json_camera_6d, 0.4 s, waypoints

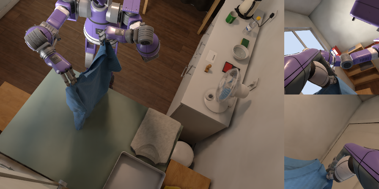R -298 -59 999, 27 72 64, 66 34 -67, 0, tips 14 39 125, 22 48 125, 6 49 126, -12 47 122. L -183 -265 1111, -63 24 74, 77 36 53, 0, tips 16 -40 125, 21 -51 126, 5 -51 126, -13 -47 122. Base. Camera 2426, 16 -39 -91
{"right": {"position": [-0.298, -0.059, 0.999], "rotation": [0.698, -0.600, 0.390, 0.664, 0.340, -0.666], "gripper": 0.000, "thumb": [0.014, 0.039, 0.125], "index": [0.022, 0.048, 0.125], "middle": [0.006, 0.049, 0.126], "ring": [-0.012, 0.047, 0.122]}, "left": {"position": [-0.183, -0.265, 1.111], "rotation": [0.139, -0.901, 0.411, 0.767, 0.361, 0.530], "gripper": 0.000, "thumb": [0.016, -0.040, 0.125], "index": [0.021, -0.051, 0.126], "middle": [0.005, -0.051, 0.126], "ring": [-0.013, -0.047, 0.122]}, "base": [0.000, 0.000, 0.000]}

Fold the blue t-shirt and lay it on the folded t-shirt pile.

{"right": {"position": [-0.292, -0.060, 0.990], "rotation": [0.708, -0.591, 0.386, 0.652, 0.337, -0.680], "gripper": 0.000, "thumb": [0.020, 0.077, 0.105], "index": [0.019, 0.029, 0.115], "middle": [0.005, 0.036, 0.119], "ring": [-0.012, 0.047, 0.122]}, "left": {"position": [-0.177, -0.266, 1.101], "rotation": [0.129, -0.903, 0.410, 0.761, 0.355, 0.543], "gripper": 0.000, "thumb": [0.020, -0.076, 0.105], "index": [0.019, -0.028, 0.114], "middle": [0.005, -0.040, 0.119], "ring": [-0.013, -0.048, 0.121]}, "base": [0.000, 0.000, 0.000]}
